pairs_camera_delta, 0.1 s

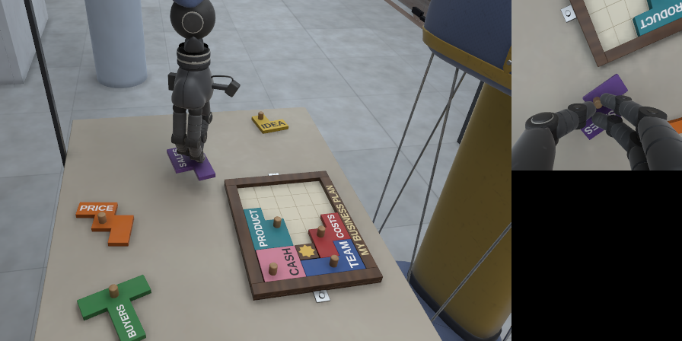R -122 -45 938, -6 83 56, -25 53 -81, 0, tips 0 -13 176, 15 14 179, -15 4 175. Camera 620, 6 -79 -61

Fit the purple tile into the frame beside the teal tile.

position x=+55 y=+9 z=-26 rotation rx=-0.9 ry=+3.3 rz=+2.1 thumb thumb_x=+0 thumb_y=+8 thumb_z=-4 index index_x=+0 index_y=-11 index_z=-4 middle middle_x=+0 middle_y=+0 middle_z=+0
